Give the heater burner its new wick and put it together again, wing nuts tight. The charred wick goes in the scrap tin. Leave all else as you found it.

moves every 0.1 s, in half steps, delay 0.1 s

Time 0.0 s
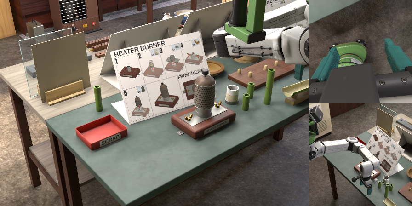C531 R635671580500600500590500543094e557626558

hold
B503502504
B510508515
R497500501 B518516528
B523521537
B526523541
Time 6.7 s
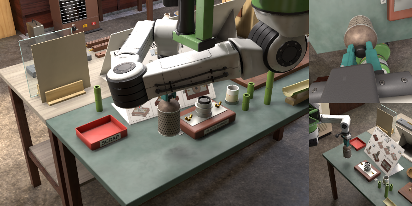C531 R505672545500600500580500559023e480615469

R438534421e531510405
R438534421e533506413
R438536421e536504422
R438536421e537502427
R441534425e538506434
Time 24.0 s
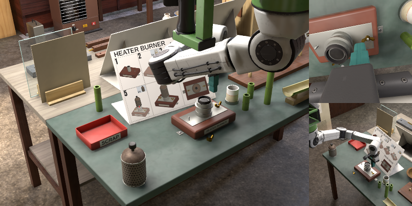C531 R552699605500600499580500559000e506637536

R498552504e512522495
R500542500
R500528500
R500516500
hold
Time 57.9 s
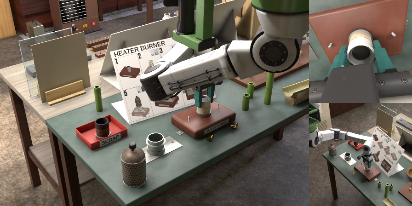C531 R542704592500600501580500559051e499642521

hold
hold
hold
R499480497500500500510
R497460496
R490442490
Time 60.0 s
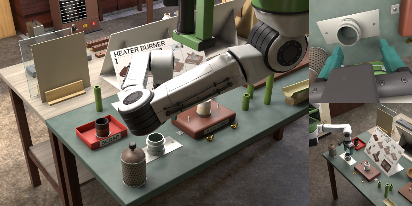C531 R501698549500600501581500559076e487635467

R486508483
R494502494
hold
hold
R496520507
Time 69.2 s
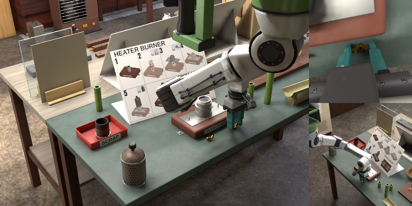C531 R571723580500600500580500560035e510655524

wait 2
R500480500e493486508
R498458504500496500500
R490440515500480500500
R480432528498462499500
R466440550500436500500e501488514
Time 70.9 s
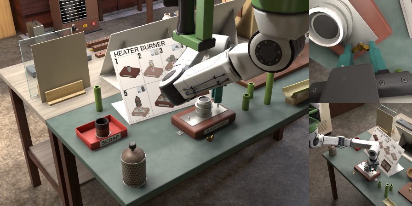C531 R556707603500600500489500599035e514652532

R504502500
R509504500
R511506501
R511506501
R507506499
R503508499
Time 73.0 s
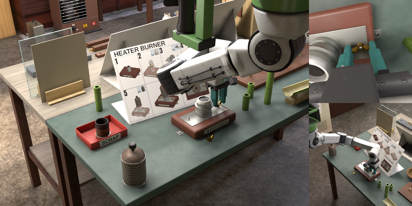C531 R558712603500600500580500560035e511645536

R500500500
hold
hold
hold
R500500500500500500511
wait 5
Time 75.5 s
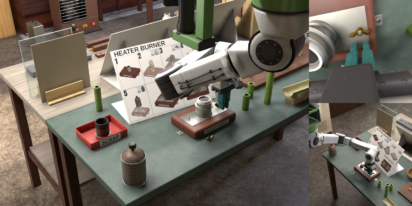C531 R562712596500600500580500560007e510648532

hold
hold
R487500500
R471500503
R458498514
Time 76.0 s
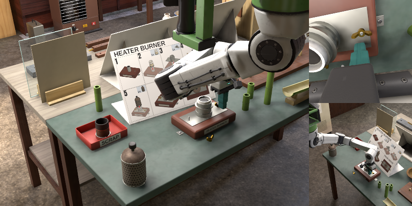C531 R560712596500600500580500560000e510648531

R456498526e490482506
R464500542
R476500553
R509500550
R539498542
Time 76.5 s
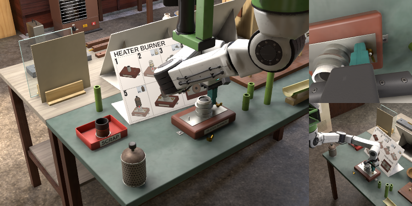C531 R552712605500600500580500560000e509644534

R553498515
R552500485
R541500458e496510486
R527500446
R493500446
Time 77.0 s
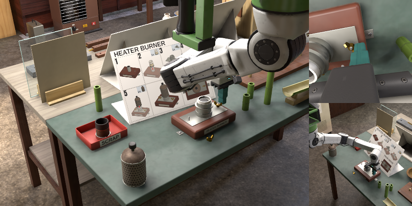C531 R563712604500600500580500559000e514645539

R462500457
R448500483
R447500514
R458500539
R476498553e511480534
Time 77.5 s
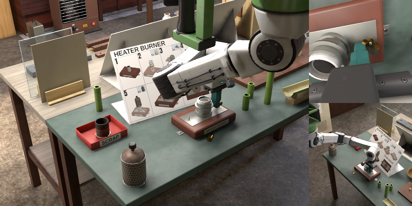C531 R554712600500600500580500559000e508646531

R511498551e525484546
R541500543e534490546
R553500515
R552500485
R540500460
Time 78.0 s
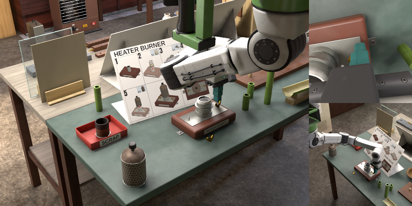C531 R558712609500600499580500560000e514643540

R527500446
R493498446
R463500455
R449500481e471494470
R447500514e482484495
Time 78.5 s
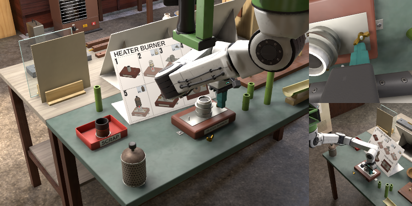C531 R560712598500600500580500559000e510647532

R459500542
R474498552
R509498550
R541500543
R555500516
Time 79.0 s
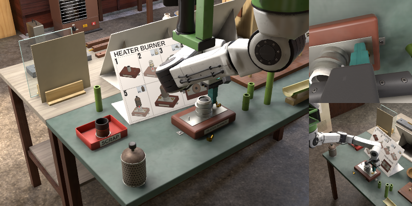C531 R554712608500600499580500560000e511644536

R553500486
R540498460e495508488
R527500446
R491500445
R461500454
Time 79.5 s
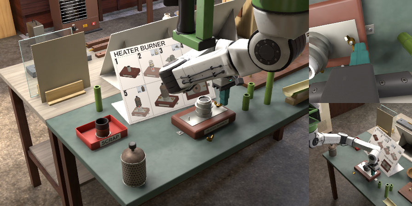C531 R564712603500600500580500560000e513645538

R448500483
R448500515
R460500540
R474498552e511480534
R508498552e525482546
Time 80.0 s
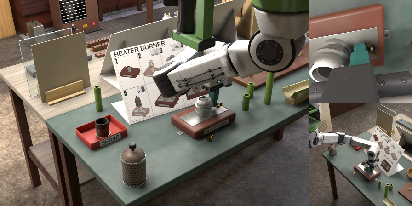C531 R552712603500600500580500560000e508645532

R540498544e536492547
R553500515e528502529
R553500483
R537500457
R525498445
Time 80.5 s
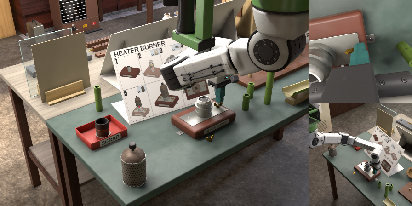C531 R561712607500600500580500560000e514644540

R509484459
R500470484500500500526
R485476503
R467490510
R473498508
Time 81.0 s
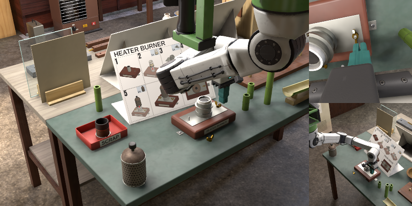C531 R561708601500600500580500560006e511645536

Re496492503
hold
R500500500
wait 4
R503500499
R504500500
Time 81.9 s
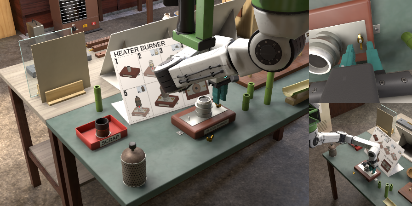C531 R559708602500600500580500560026e510643535

hold
hold
hold
R494504506500504500500
R490510510500508500500
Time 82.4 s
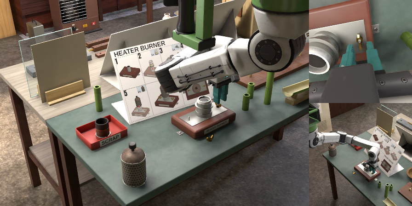C531 R559708602500600500581500559026e510643536

R493518508
R498522504500504500474
R500518500
R500510500
hold
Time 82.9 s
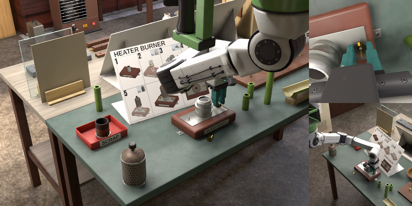C531 R558713604500600500583500556020e511645536

R500500500500504500500
R500498500500534500500
R500498500500566500500e492478511
R500498500500582500500
R500498500500586500500
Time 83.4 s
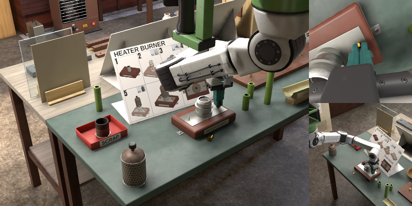C531 R558713604500600500596500527005e510643537

R500498500500586500500e494476511
R500498500500586500500
R500498500500586500500
R500498500500586500500e494478511
R502498501501584498500
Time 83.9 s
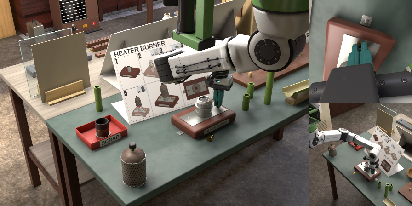C531 R558713603500600499587500451005e509637539

R502498501501580498500
R500498500500552500500
R500498500500522500500
hold
hold
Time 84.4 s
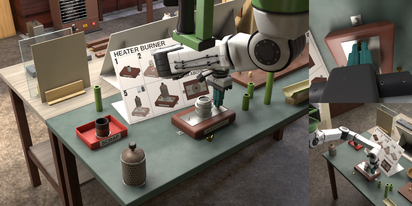C531 R558713604500600499558500419005e508634541

R500498500500504500517
hold
hold
hold
hold
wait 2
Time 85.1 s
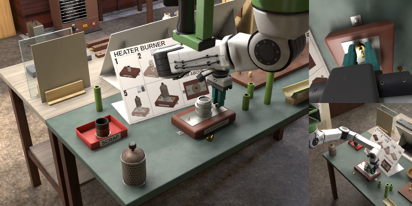C531 R558713604500600499557500418022e508634541

hold
R501496498500500500523
R502478496500498500500e493484501
R507458492500494500500e487476500
R515448476500480500500e483480493
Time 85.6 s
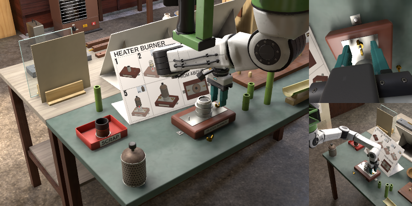C531 R558710603500600500558500418045e508633541

R523452458500466500500e481490485
R526464439500446500500e479504472
R525482420500430500500e479522459
R514502407500414500500e477538442
R499516402498404499500e476550423
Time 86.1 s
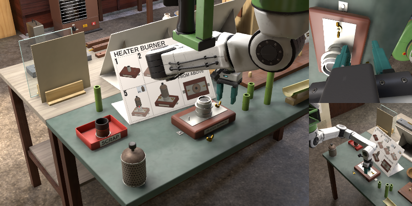C531 R564701588500600501588500453045e502632535

R478528402498402499500e475558404
R463534405497402501500e477558387
R447536417499408502500e481550380
R440534431500420500500e486536383
R445528450498440499500
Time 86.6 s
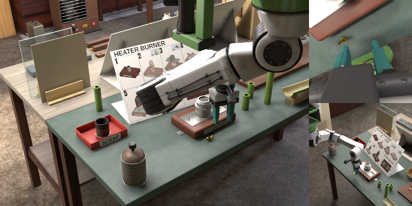C531 R556708565500600500595500531045e496646509

R460518469498462499500
R480508487499482502500
R493502496
hold
hold
R495512504
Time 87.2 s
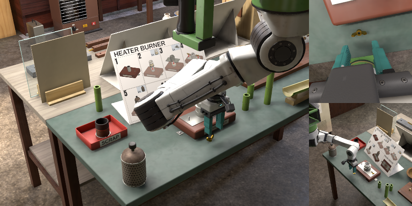C531 R548712558500600500581500559045e495650494

R493528510
R492542511
R492546511
R493534508
R498518504501500498481
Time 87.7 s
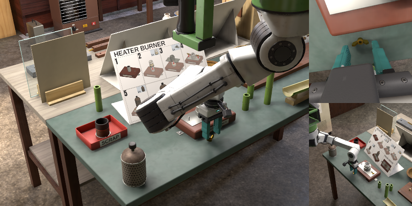C531 R546720560500600500581501559045e497652494

R499510502
hold
R500502500
hold
hold
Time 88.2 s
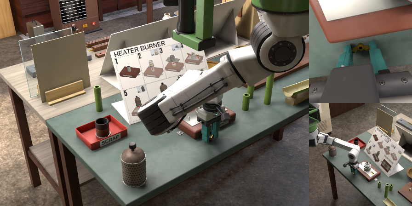C531 R545723561500600500581500559036e498653494

hold
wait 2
R500480500
R496458503499496502500
R486438513500480500500e488482509
R472432526500460500500e490486510
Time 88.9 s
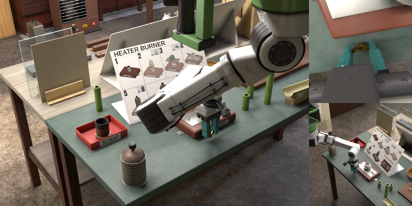C531 R545718561500600500579500561035e497652494

R454440543500434500500e500498512
R440456556500414500500e511510517
R435474560500404500500e516516520
R436488559500406500500e517516523
R449502547502426501500
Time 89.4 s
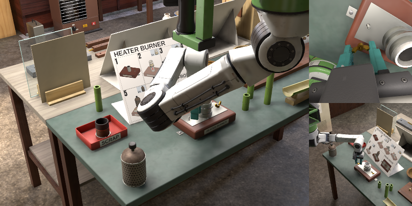C531 R531705574501600499520500598035e497652498

R465510531501450503500
R482508515501474503500
hold
hold
hold
R503502499
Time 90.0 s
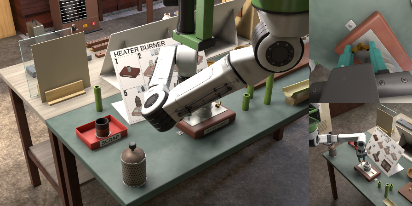C531 R524707580500600500488500599035e500655501

R506504501
R511506501
R511506501
R509506500
R504508500
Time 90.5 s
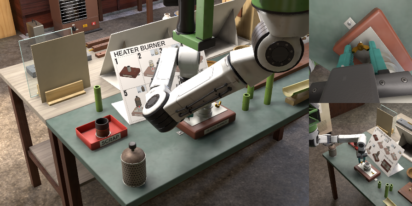C531 R526708580500600500489500599035e501656502

R502510501
R500510500
R500510500
R500510500
R500510500500504500500
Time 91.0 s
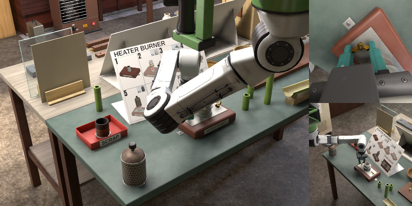C531 R527711580500600500489500599035e502657501

R501508498500512500500
R500504500500542500500e485480503
R500504500500576500500
R500504500500592500500
R500504500500594500500e475464512
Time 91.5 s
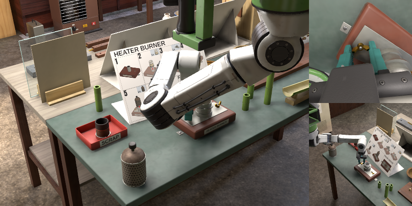C531 R527712580500600500527500596035e499653502

R500504500500592500500
R500504500500584500500
R500504500500554500500
hold
hold
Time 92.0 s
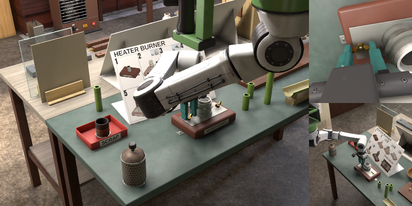C531 R527712580500600500580500560035e494646504

hold
R500500500
hold
hold
hold
R500500500500500500511
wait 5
R507498490
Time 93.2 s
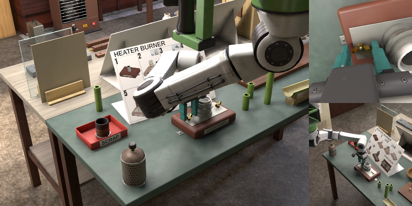C531 R527712580500600500580500560046e494646504

R525500463
R531500451
R519500469
hold
hold
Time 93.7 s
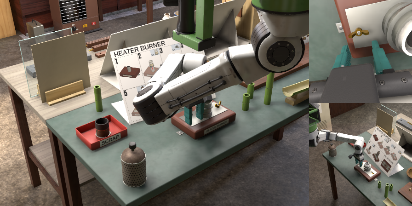C531 R531712573500600500580500560046e494648499

R500498500500502500460
R500498500500502500460
R500498500500500500460
R500500500500500500460
R500500500500500500466
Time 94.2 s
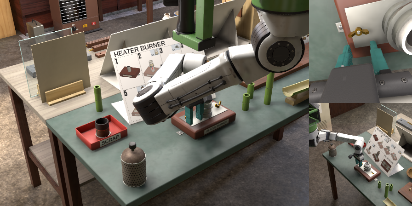C531 R531712573500600500581500559034e494648499

hold
hold
hold
hold
hold
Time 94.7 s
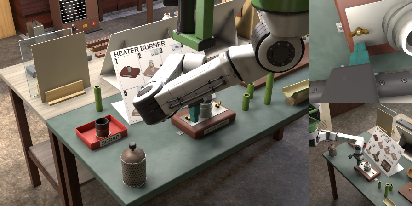C531 R531712573500600500581500559000e494648499

R496500500
R481498501
R467498507
R456498517
R456500531e494484519
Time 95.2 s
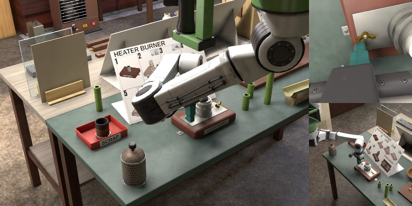C531 R526712574500600500581500559000e494647498

R466500545e499484536
R486500554
R523500549
R545498534
R554498505
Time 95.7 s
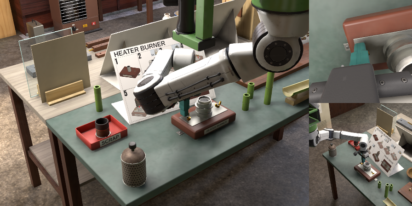C531 R522712585500600499581500559000e495644507

R548500474
R537500454e496510470
R516500445e489504458
R478498449e483496447
R453500465
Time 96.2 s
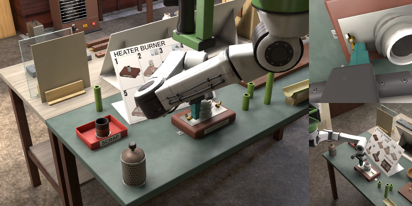C531 R532712577500600501581500559000e495647505

R446500495
R452500526
R466500545
R487498552
R523500549
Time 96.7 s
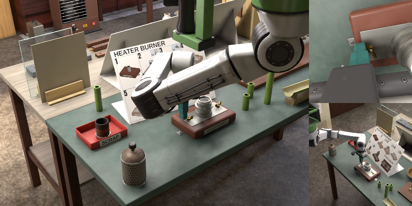C531 R521712580500600500581500559000e493645502

R547500535e515500544
R556500506
R547498473
R535500453
R514500446
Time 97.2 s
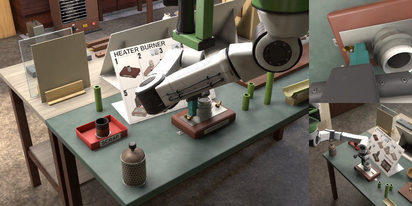C531 R531712583500600500581500559000e496646509

R478498449
R453500465
R446500495e486484483
R452500526e491482516
R465498547e501486537
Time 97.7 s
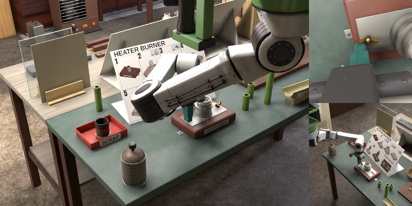C531 R524712576500600500581500559000e493646499

R487498552e508492548
R523500549e514498553
R545500534
R554498505
R548498474
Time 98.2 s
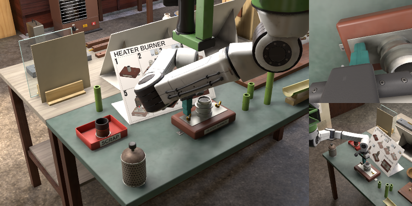C531 R525712586500600500581500559000e495644510

R537500454
R515500447
R478500449
R453500465e481488455
R446500495
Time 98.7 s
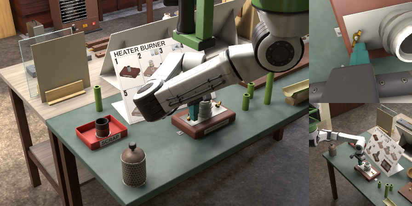C531 R531712576500600501581499559000e494647502

R452500526
R466500545
R486498554
R522498551
R547500535
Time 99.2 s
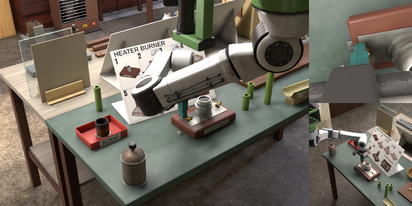C531 R521712582500600500581500559000e493644505

R556500506e510504519
R547500473
R531498451
R519494449
R506478469
